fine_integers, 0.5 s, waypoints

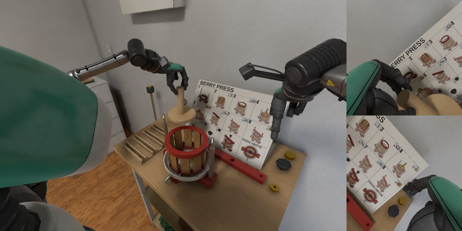R 559 -262 294, 0 0 -100, 100 -1 0, 96, tips 15 -12 123, 23 106 124, 6 106 125, -10 40 66, -21 39 60. L 631 70 324, 22 -7 -97, -91 35 -22, 22, tips 15 -27 124, 24 -64 126, 6 -64 125, -10 -43 56, -22 -42 51. Base. Camera 119 -205 580, 71 44 -54, 47 -88 -10
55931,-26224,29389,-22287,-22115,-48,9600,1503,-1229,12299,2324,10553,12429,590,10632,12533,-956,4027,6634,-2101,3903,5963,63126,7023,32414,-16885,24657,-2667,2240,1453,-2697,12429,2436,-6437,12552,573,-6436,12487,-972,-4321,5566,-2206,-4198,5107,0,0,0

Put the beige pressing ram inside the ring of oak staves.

55873,-26216,29320,-22288,-22113,-40,9600,1492,-1200,12307,2311,10564,12424,595,10632,12533,-960,4044,6630,-2085,3877,6047,54053,1287,32263,-14835,26265,-2724,787,1766,-5455,11437,2178,-4961,12063,558,-5365,12071,-981,-4343,5548,-2152,-4122,5137,-2,5,2
